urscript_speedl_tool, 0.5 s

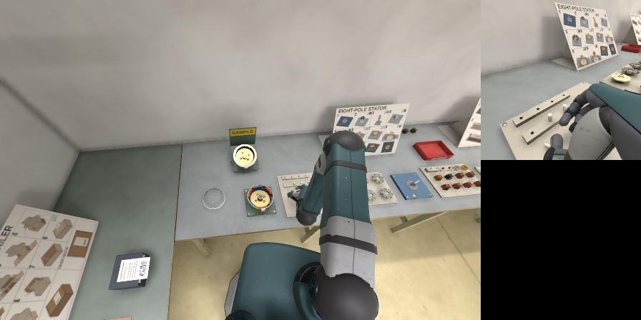R 274 910 447, -36 76 54, 82 -1 58, 8, tips 18 30 106, 18 63 108, 6 44 74. Base. Head 14 55. Camera 1758, 0 82 57, 100 0 0

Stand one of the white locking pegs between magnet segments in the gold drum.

speedl(in_tool([-0.002, 0.000, 0.009, 0.01, 0.01, 0.01]), a=5)
rq_move(235)
set_thumb([0.000, 0.000, 0.000])
set_index([0.000, 0.000, 0.000])
set_middle([0.000, 0.000, 0.000])
set_base([0.000, 0.000, 0.000])
set_head([0.00, 0.00])
